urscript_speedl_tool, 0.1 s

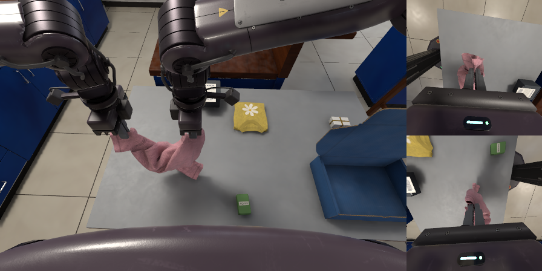R -27 425 280, 0 100 0, 0 0 -100, 3. L -210 425 279, 0 100 0, 0 0 100, 3. Base. Head 0 57. Camera 705, 0 84 54, 100 0 0

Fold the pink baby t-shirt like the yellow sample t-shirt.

speedl(in_tool([0.005, 0.011, -0.041, 0.00, 0.00, 0.00]), a=5) # right
rq_move(255) # right
speedl(in_tool([0.001, -0.015, -0.043, 0.00, 0.00, 0.00]), a=5) # left
rq_move(251) # left
set_base([0.000, 0.000, 0.00])
set_head([0.00, 0.00])
